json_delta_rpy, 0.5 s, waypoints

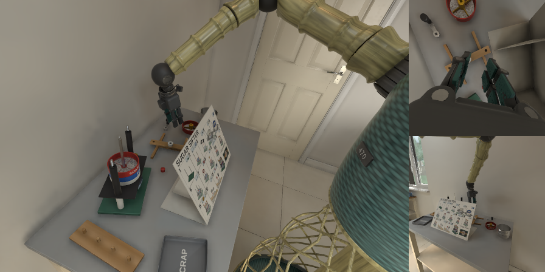R 751 -321 196, -16 -23 -96, -83 56 0, 36. Base. Camera 488 408 720, 12 -78 -61, -96 -26 14

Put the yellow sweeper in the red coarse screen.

{"arm": {"position": {"x": -23.2, "y": -174.5, "z": -81.6}, "rotation": {"roll": -8.9, "pitch": 6.1, "yaw": -33.1}}}
